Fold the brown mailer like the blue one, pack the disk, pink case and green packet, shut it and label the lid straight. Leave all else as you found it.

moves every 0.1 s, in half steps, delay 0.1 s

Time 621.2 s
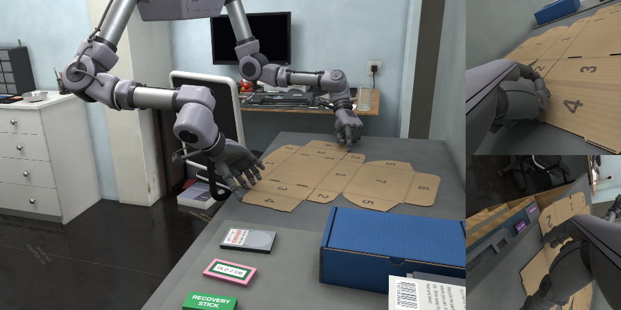C520 R507607481549584476523515596096t515488623i526602626m505606625r484606622l460602603e412539506 L588615572481595473474521594000t533422595i527389621m505460564r489462559l473464554e521555637

R497506521i501510496 L461504561
R499506520 L463504559i500503501
R501504520i501509496 L461504559
R501504522i501510496 L461502559
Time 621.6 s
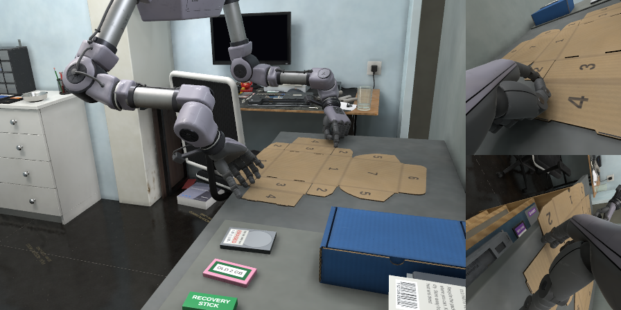C520 R507607484549584476523515596096t515488623i526603625m505606625r484606622l460602603e412540508 L581615584481594473473522594000t533422595i526390621m505460564r489462559l473464554e513556648

R501504522 L459502559
R503504520i501510496 L462502553
R503504516i501509496 L475504534i500502501
R499504508i501509496
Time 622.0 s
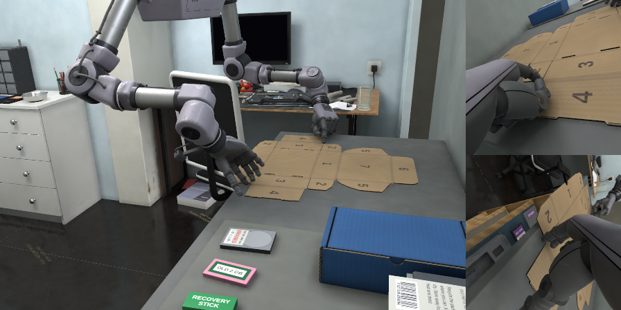C520 R507607488549584476523515596096t515488623i526605625m505606625r484606622l460602603e412541511 L575615594481594473473522594000t533422595i526391621m505460564r489462559l473464554e507556659

R492502499i501510496 L504500501
R485496496 L514494500i500502501
R485480494 L514480502
R493466495i500498501 L511468502
